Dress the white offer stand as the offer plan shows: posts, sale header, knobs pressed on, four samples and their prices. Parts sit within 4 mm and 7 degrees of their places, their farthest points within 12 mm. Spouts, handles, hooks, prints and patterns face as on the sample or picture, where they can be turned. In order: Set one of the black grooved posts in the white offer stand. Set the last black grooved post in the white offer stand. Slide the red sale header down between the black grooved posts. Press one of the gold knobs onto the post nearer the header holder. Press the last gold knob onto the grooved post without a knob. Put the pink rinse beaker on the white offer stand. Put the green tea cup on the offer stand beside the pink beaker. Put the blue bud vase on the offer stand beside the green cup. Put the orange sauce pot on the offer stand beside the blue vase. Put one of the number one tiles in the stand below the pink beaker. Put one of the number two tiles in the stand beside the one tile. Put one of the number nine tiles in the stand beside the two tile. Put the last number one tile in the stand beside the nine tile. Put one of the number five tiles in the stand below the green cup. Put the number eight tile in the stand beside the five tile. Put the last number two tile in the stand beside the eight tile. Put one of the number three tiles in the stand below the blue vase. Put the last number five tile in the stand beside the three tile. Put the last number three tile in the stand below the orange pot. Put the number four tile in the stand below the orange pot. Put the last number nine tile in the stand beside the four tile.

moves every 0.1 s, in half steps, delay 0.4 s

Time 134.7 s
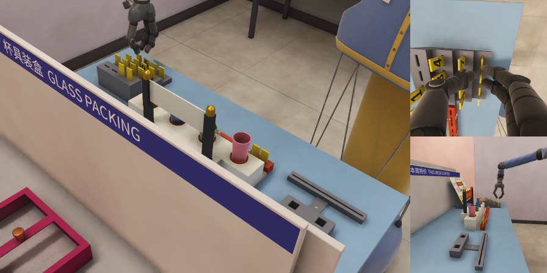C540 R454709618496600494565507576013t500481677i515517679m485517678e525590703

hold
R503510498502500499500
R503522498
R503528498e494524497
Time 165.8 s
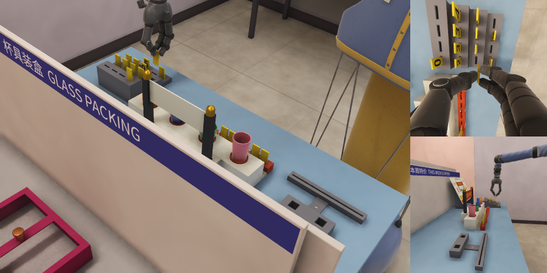C540 R473694590496600497566504575000t500488676i515510678m485510678e517584689

R562506420501500497500e475474422
R565508421501500497500e475490422
R565512421501500497500e476500419
R562516420e478504418
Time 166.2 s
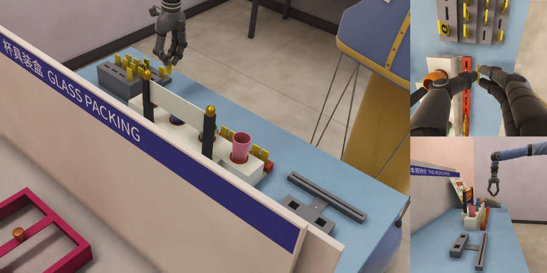C540 R485693571497600499566502575000t500488676i515510678m485510678e510578673

R563518422501500497500e479506417
R565518421e482506413
R566524422
R563526426502500499500
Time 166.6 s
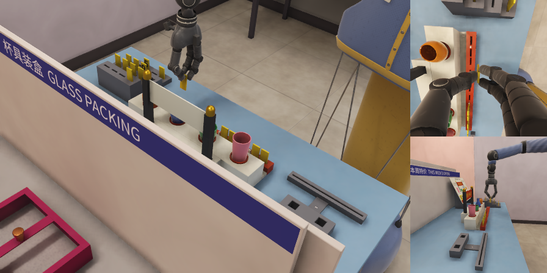C540 R498695554499600501566500575000t500488676i515510678m485510678e504573655

R557528432
R551528440e493520428
R535524461499500498500e496516454
R522516478
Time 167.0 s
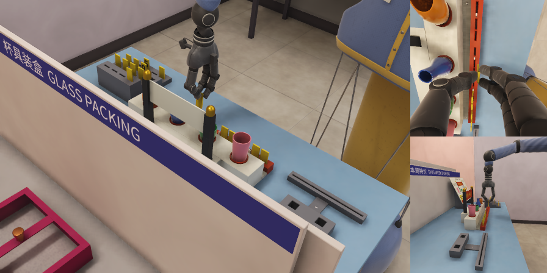C540 R512700536500600502566499575000t500488676i515510678m485510678e499574634

R511508491
hold
hold
hold
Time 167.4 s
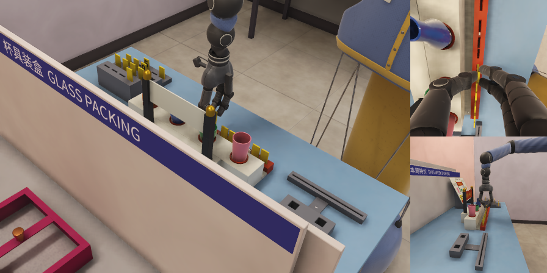C540 R522707524500600503566498575000t500488676i515510678m485510678e498577617

R503500501
R503504501
R503508501
R501508502
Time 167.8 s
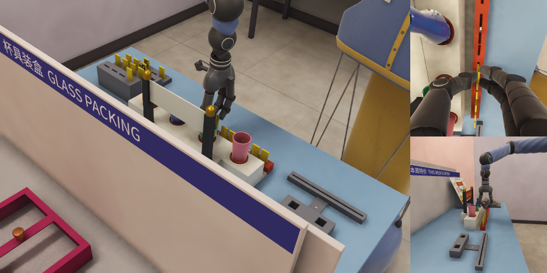C540 R523708522501600502566498575000t500488676i515510678m485510678e498578616

R501508502
R502508499
R502508499
R502508499
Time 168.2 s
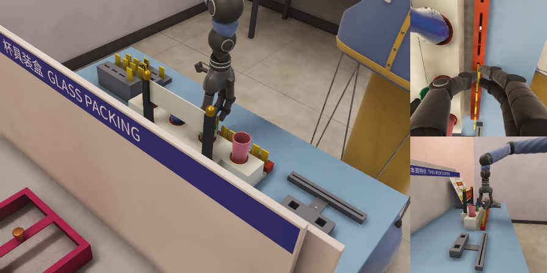C540 R523710523501600502566498575000t500488676i515510678m485510678e497579616

R504510500
R504510500
R502510499
R502508499500500500500
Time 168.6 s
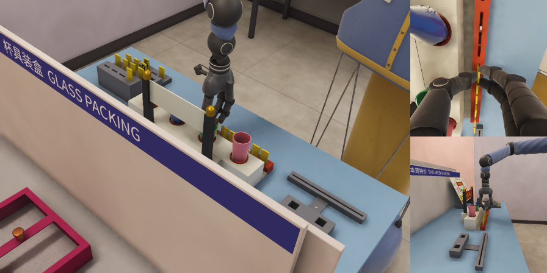C540 R523712523501600502566498575000t500488676i515510678m485510678e497581616

R502506499
hold
hold
hold
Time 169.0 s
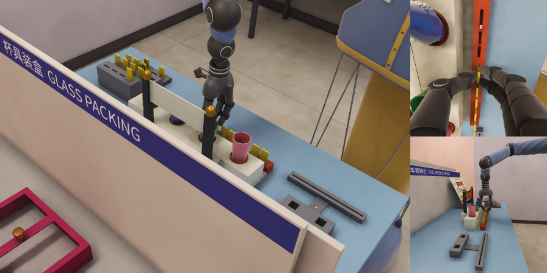C540 R523715523501600503566498575000t500488676i515510678m485510678e497583615

Rt500505498i500495498m500495498
R503496501t500501500i500499500m500499500
R503494501t500499500i500501500m500501500
R503492498t500498500i500503500m500503500
R503484498t500497500i500504500m500504500
R503474501t500495500i500506500m500505500
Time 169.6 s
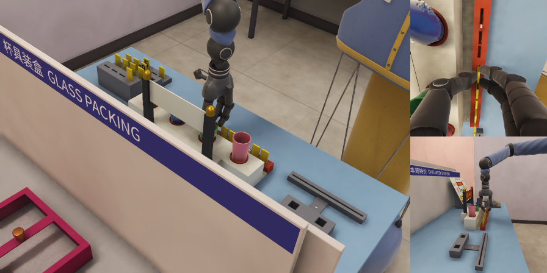C540 R523716523501600502566497575000t500488676i515510678m485510678e497584615

R503466510t500497500i500504500
R502464520t500498500e503480526
R490464538e505476548
R475466552498500501500
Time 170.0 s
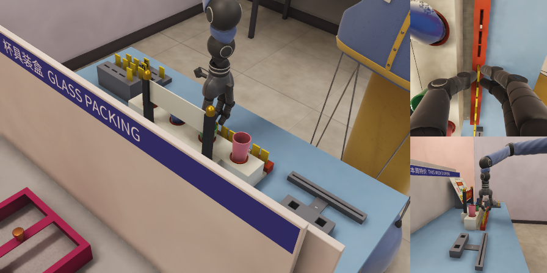C540 R523713523501600502566498575006t500485677i515514678m485514678e497583615

R456470563
R438472569498500501500
R431478568499500503500e512498588
R428480567499500503500e515496581
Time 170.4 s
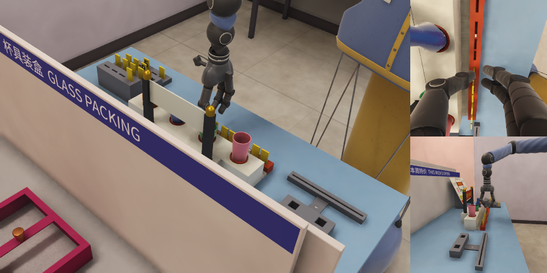C540 R521706529501600502566498575012t500482677i515517678m485517678e498578622

R426482564499500503500e516502579
R424486565499500503500e517508576
R423488563499500503500e517506569
R422490562498500504500e519508568
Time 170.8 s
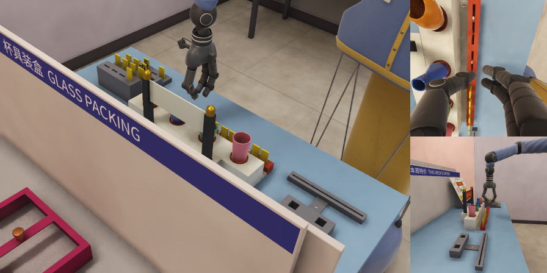C540 R507701544500600500566500575012t500482677i515517678m485517678e500576642

R422490562e517512557
R421492563499500503500e517510553
R421494560499500503500e515510545
R422498557498500504500e513512539
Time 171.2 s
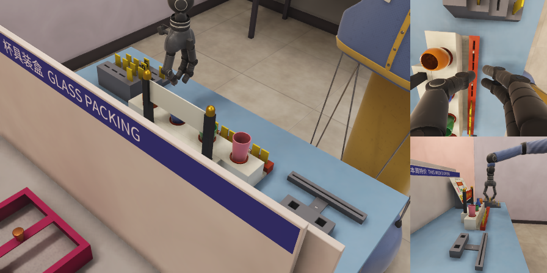C540 R490699558499600499566502575012t500482677i515517678m485517678e504576658

R427502554
R436504549
R456506532500500504500
R475508517
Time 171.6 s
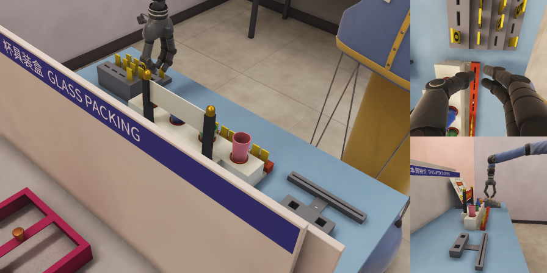C540 R472698572498600497566504575012t500482677i515517678m485517678e508578670

R492504507
hold
hold
hold
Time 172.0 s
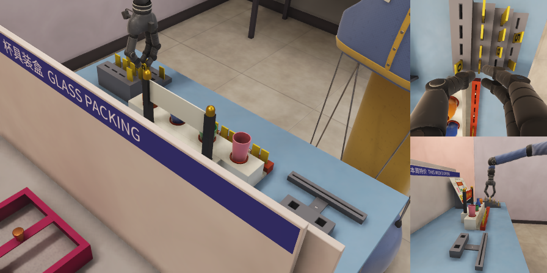C540 R460700581496600496565505575012t500482677i515517678m485517678e510580676

R502496499
hold
hold
R502496496
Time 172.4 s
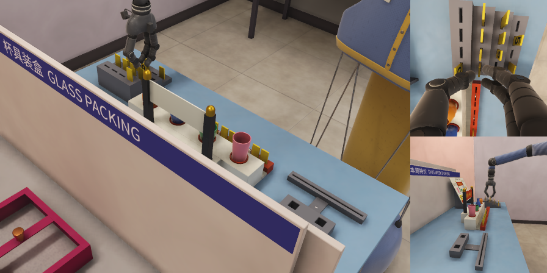C540 R459701582496600497565505575012t500482677i515517678m485517678e510581676

hold
R502496499
R503496501
hold
R504502500
R504514500
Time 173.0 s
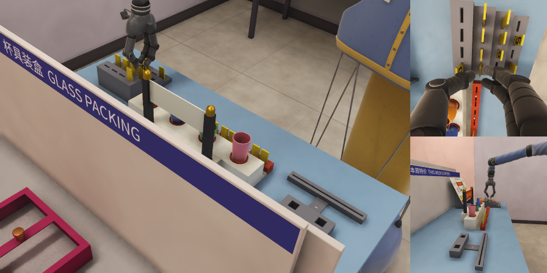C540 R459700581496600497565505575012t500482677i515517678m485517678e510581676

R504524502497500499500
R503526501
R503520501
hold
hold
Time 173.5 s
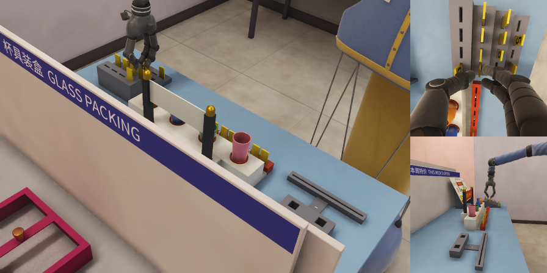C540 R459702581496600497565505575012t500482677i515517678m485517678e510582676

Rt500504500i500495500m500495500
Rt500505500i500494500m500494500
R502498499t500505500i500494500m500494500
Rt500505500i500494500m500494500
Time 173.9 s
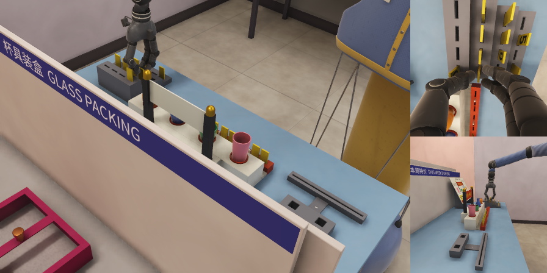C540 R459707582496600496565506575012t500482677i515517678m485517678e510584676

Rt500501499i500498499m500499499
R504498500t500504498i500496498m500497498
R504500500t500508496i500494497m500494497e498496492
Rt500510496i500493497m500492497e498496492
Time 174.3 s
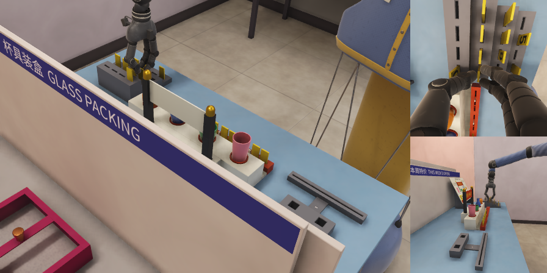C540 R459707582496600495565506575003t500486677i515512679m485512679e510584676

R502494499
R503484501i500493497
R504472500
R509466495
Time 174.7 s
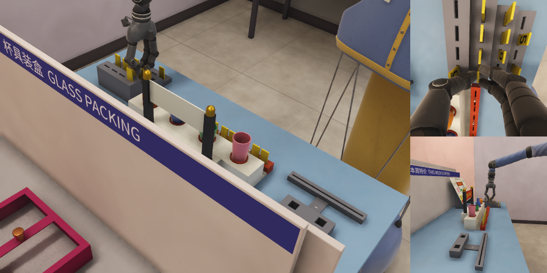C540 R459707582496600495565506575001t500487676i515510678m485511678e510583676

R516464488
R535474477502500499500
R555484463503500498500
R573492450503500498500
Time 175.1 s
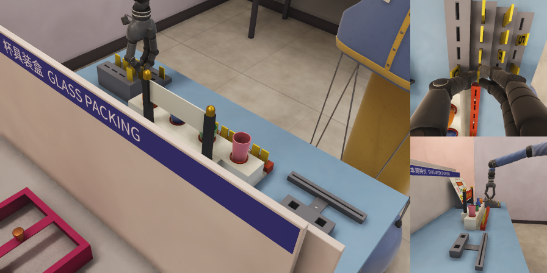C540 R459705582496600495565506575000t500488676i515510678m485510678e510582677

R582496443503500498500e485492462
R586500441503500498500e482490450
R586500438502500496500e482492450
R586504438502500496500e481498444
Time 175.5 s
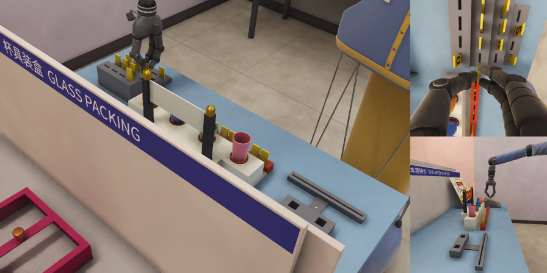C540 R466699577496600496565505575000t500488676i515510678m485510678e510580675

R584504434e481498439
R582506434501500497500e482500437
R582508434502500496500e481502428
R580512430502500496500e481502421
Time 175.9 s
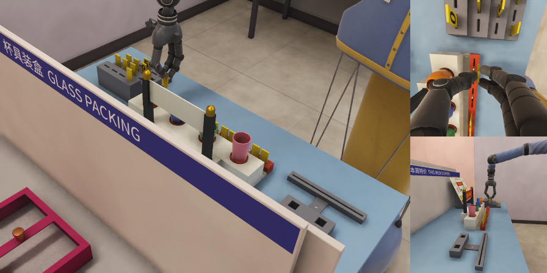C540 R484700564497600499566503575000t500488676i515510678m485510678e506578665

R573514427502500496500
R560516432
R544516440501500497500
R520514456
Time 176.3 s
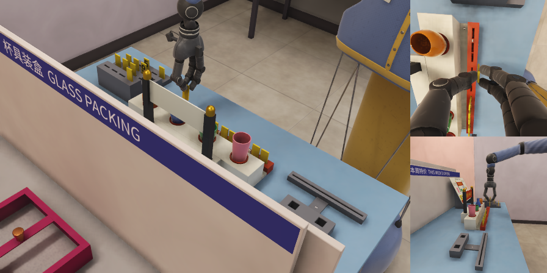C540 R501702549499600501566500575000t500488676i515510678m485510678e502576649

R505510469
hold
R500498496
hold
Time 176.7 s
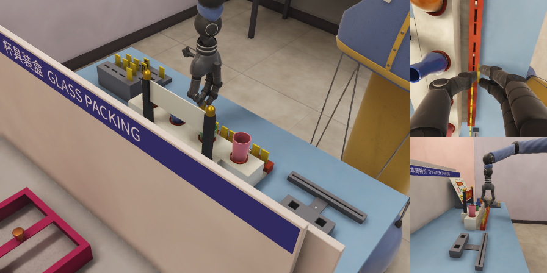C540 R514706535501600502566498575000t500488676i515510678m485510678e498578631

hold
R504498500
hold
R504498502
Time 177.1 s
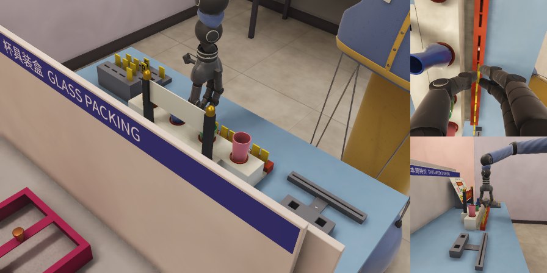C540 R514707530501600502566498575000t500488676i515510678m485510678e498579627

R504498502
hold
hold
hold
R502502499
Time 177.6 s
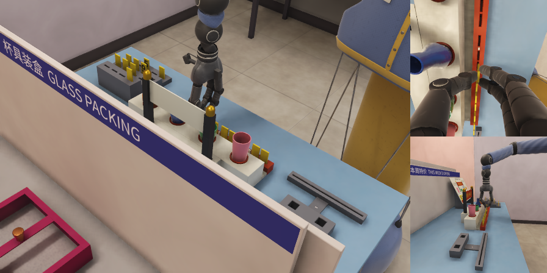C540 R514708531501600502566498575000t500488676i515510678m485510678e498579627

R502508499
R503510498
R503508498
R501508497501502502500e499502491
R501508497
R502506499500500500500
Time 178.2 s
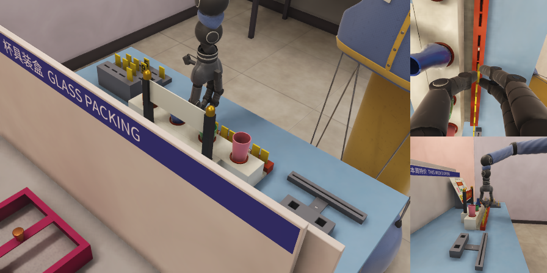C540 R514709531501600502566498575000t500488676i515510678m485510678e498580627

R503508501
R503508501
R504508500
R503508498
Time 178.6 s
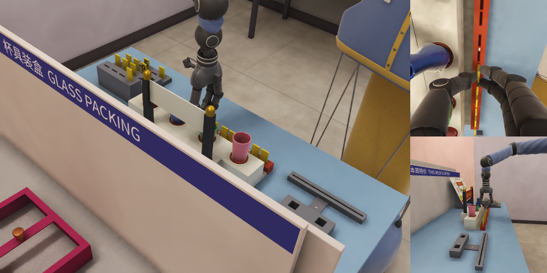C540 R514711530501600503566498575000t500488676i515510678m485510678e497580625

R502510499
R503508501
R503504501
hold
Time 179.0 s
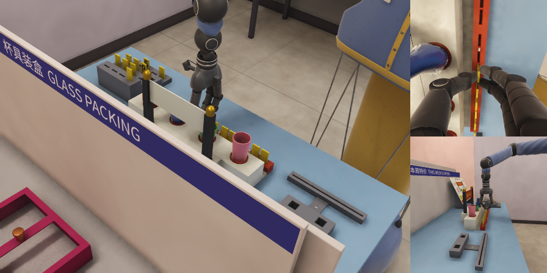C540 R514714530501600502566497575000t500488676i515510678m485510678e497582625

hold
Rt500505498i500496498m500496498
Rt500501500i500499500m500499500
R504496500t500499500i500501500m500501500
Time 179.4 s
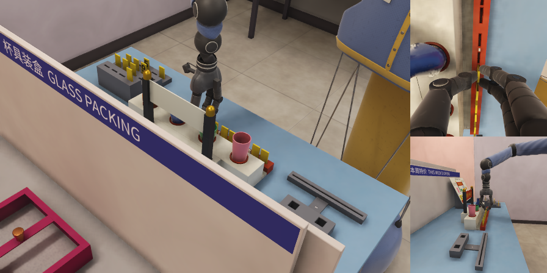C540 R514716530501600502566498575000t500488676i515510678m485510678e497583625

R504494500t500497500i500502500m500502500
R502484499t500496500i500504500m500504500
R501474502t500495500i500505500m500505500
R505466509t500497500
R504462519
R491462533
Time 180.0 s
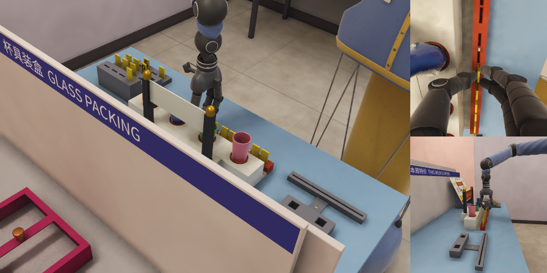C540 R514715530501600502566497575004t500486676i515512678m485512678e497583625

R474468547e508484558
R456470560e512486572
R442472567e513492582
R434478569e515498577
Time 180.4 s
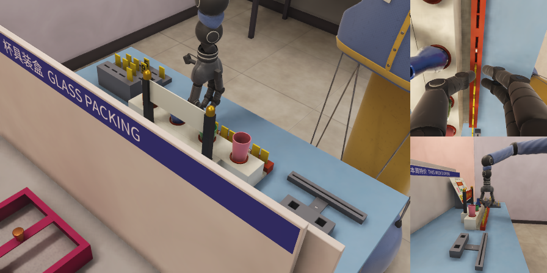C540 R514708533501600502566498575012t500482676i515516678m485516678e498580629

R428480567e515500570
R427484566e516500567
R428486563
R427488561501498502500
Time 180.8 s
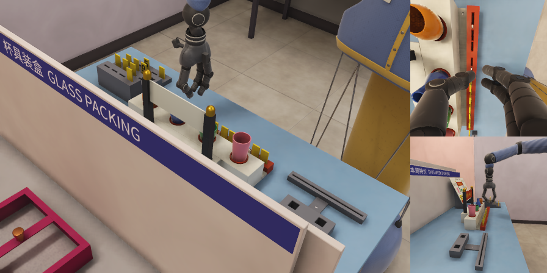C540 R503702547501600502566498575012t500482676i515517678m485517678e500577644

R424488561
R422490562e514504543
R422492562e512502537
R423492559e510504529
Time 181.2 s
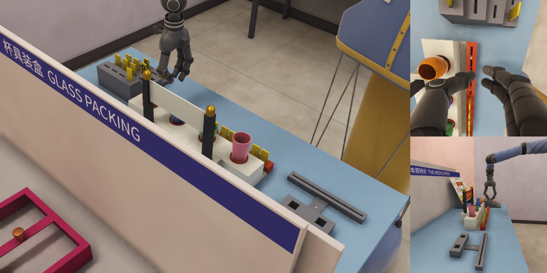C540 R487700561502600502566497575012t500482676i515517678m485517678e504576658

R423494559499500503500e509510527
R423496559e507508519
R423498559
R428500551
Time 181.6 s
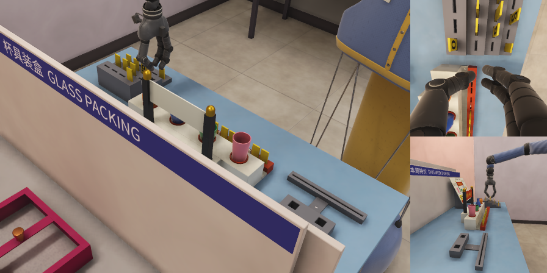C540 R469698575502600502565498576012t500482676i515517678m485517678e507577668

R438504545
R458508531
R478508518
R492504507
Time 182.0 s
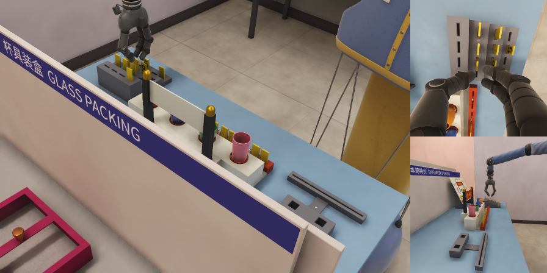C540 R452698589502600501565498576012t500482676i515517678m485517678e509578673

hold
hold
hold
hold
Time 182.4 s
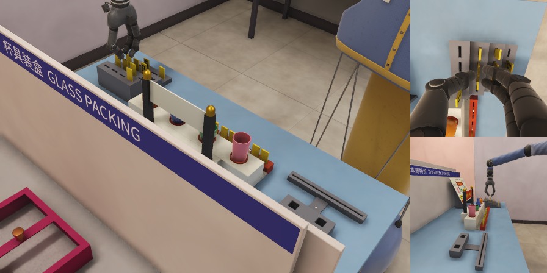C540 R443701595501600501565498576012t500482676i515517678m485517678e509580674

hold
R503496498
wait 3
R502508499
R504520500
R504526500
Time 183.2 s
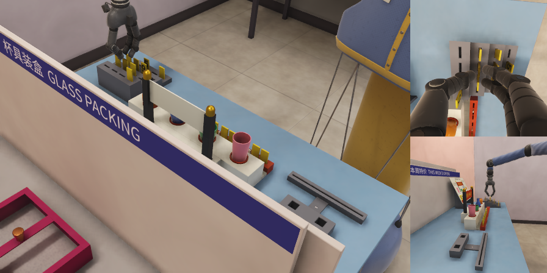C540 R443701595501600501565498576012t500482676i515517678m485517678e509580673

R502522499t500504500i500495500m500495500e495508491
R502514499i500494500m500494500
Rt500505501i500494500m500494500
R503498501t500505500i500494499m500494499
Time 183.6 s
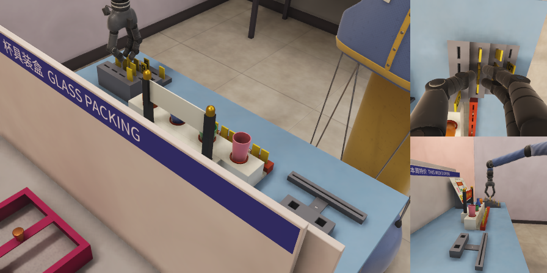C540 R444704595501600502565498576012t500482676i515517678m485517678e509581673

R503498501t500502500i500495500m500495500
Rt500503498i500497498m500497498
R502494499t500507496i500495497m500495497
R502484499t500511495i500493496m500494496
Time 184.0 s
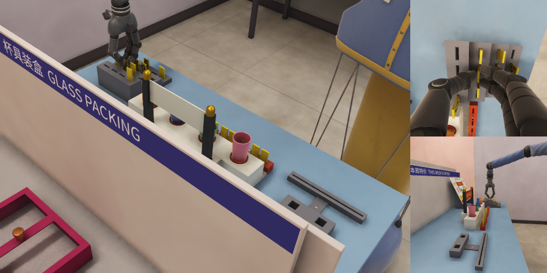C540 R443707595501600502565498576003t500486677i515511679m485511679e508582672

R503470498t500510496
R503452494t500509496
R501438486499500503500m500493497
R506432475
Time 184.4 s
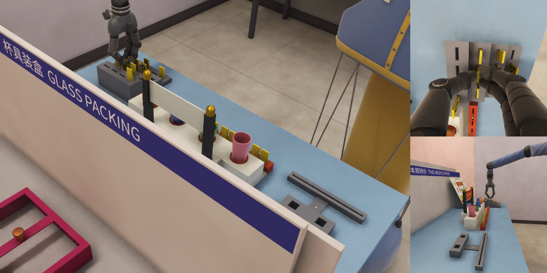C540 R443707595501600502565498576000t500487676i515510678m485510678e508582672

R517436465498500501500e499476487
R532444451e499472482
R548456444498500501500
R563472438
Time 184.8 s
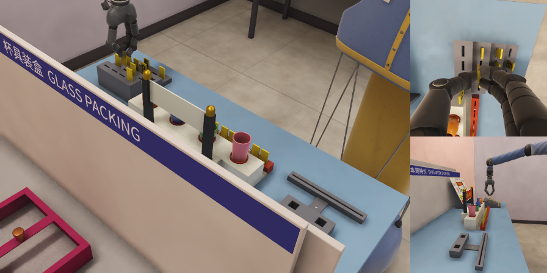C540 R443696593500600501566500576000t500488676i515510678m485510678e509579673

R573484434498500501500
R579498433498500501500
R582506434497500502500e491500477
R584516437e490500476
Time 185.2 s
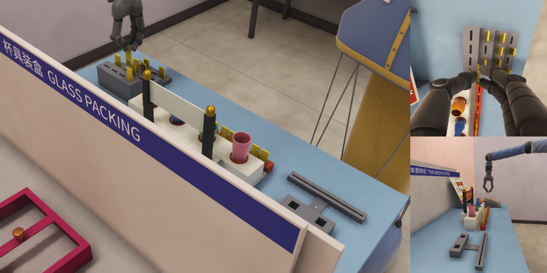C540 R451686582498600500566501576000t500488676i515510678m485510678e510573671

R583518440497500502500
R583524440
R584526442496500500500
R582532445e486512464
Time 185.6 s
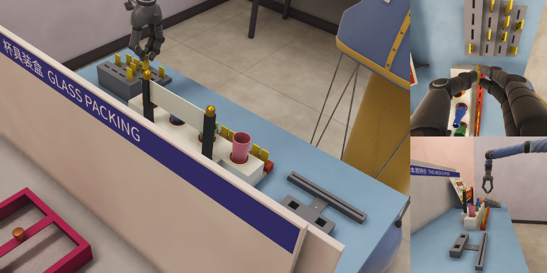C540 R467687567496600498566504575000t500488676i515510678m485510678e508572667

R581532444496500500500e486510460
R579534445
R579538449497500502500
R572540453
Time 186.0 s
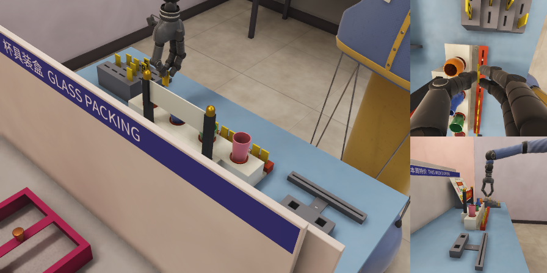C540 R485693554495600497566506575000t500488676i515510678m485510678e505574660

R565540460e486520452
R544532472
R526520485498498501500
R511508496
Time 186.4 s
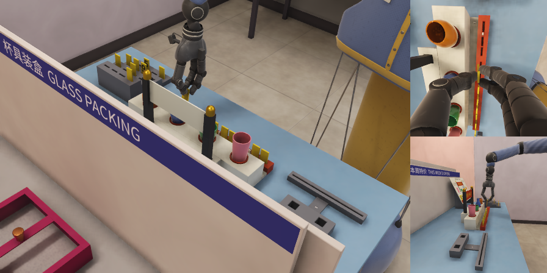C540 R501701542493600495566508575000t500488676i515510678m485510678e502576649

hold
hold
hold
R503500498500502500500
